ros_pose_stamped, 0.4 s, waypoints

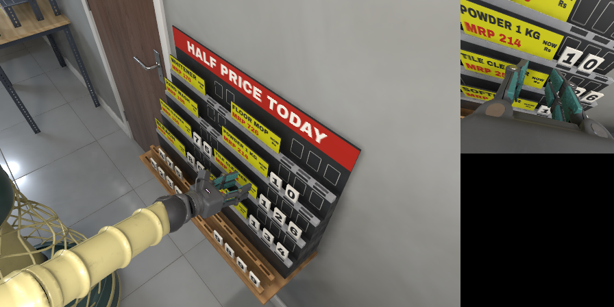R 868 161 266, 62 71 -34, 76 -65 1, 44. Base. Camera 939 -359 989, -11 66 -74, 99 17 -1
pose: {position: {x: 0.8684, y: 0.1614, z: 0.2657}, orientation: {x: -0.744, y: -0.344, z: -0.522, w: 0.236}}
gripper: {position: 0.0440}
base: {forward: 0.0000, left: 0.0000, turn_left: 0.000}

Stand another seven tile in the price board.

pose: {position: {x: 0.7454, y: 0.2314, z: 0.2128}, orientation: {x: -0.744, y: -0.342, z: -0.522, w: 0.238}}
